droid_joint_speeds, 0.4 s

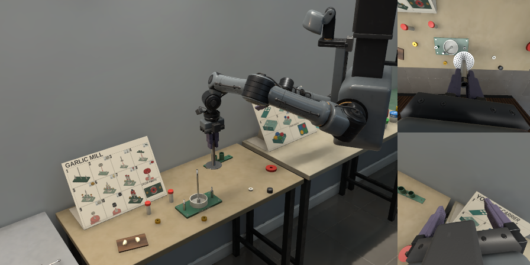R joints 20 48 -27 134 21 -100 3, 514 -337 1140, 71 -40 -58, -3 -84 54, 94. L joints 118 24 -122 81 -74 28 -75, 574 199 1122, 0 -1 -100, -63 -78 1, 17. Torso joints 476. Base. Camera -31 1632 1919, 38 -82 -43, -91 -41 -4

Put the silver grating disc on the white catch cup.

[0.00, 0.00, 0.00, 0.00, 0.00, 0.00, 0.00, 0.00, 0.14, 0.09, -0.30, -0.24, 0.02, 0.20, -0.20, 0.99, -0.001, 0.000, 0.000, 0.000]
